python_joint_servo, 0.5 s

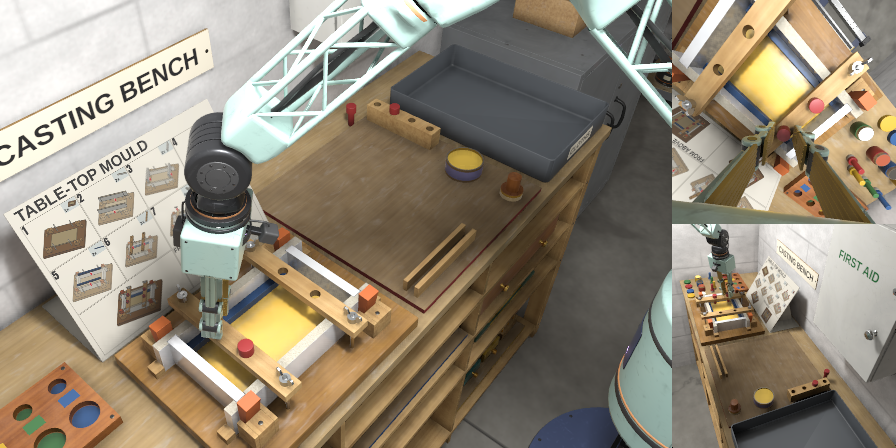R joints -43 40 93 -1 38 8, 675 599 133, 12 9 -99, -59 81 0, 36. Torso joints 131. Camera 85 977 996, 47 -54 -70, -76 -65 0
arm.servo_j([-0.755, 0.704, 1.618, -0.025, 0.670, 0.140])
arm.gripper.move(0.036)
torso.move(0.131)

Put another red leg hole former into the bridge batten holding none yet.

arm.servo_j([-0.724, 0.661, 1.636, -0.016, 0.693, 0.102])
